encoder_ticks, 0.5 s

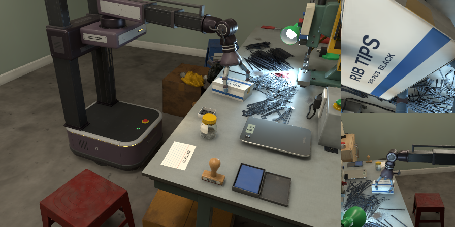R joints 16 160 134 0 -74 -93, 817 -226 757, 26 -7 -96, 23 97 -1, 104, tips 0 -77 147, 41 31 147, -40 32 146. Torso joints 513. Camera 1040 -1440 1302, -35 79 -50, 91 40 1
2236,160,134,2050,1201,986,104,0,-77,147,41,31,147,-40,32,146,513

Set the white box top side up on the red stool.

2235,160,134,2049,1201,987,90,0,-57,151,35,12,146,-31,10,145,530
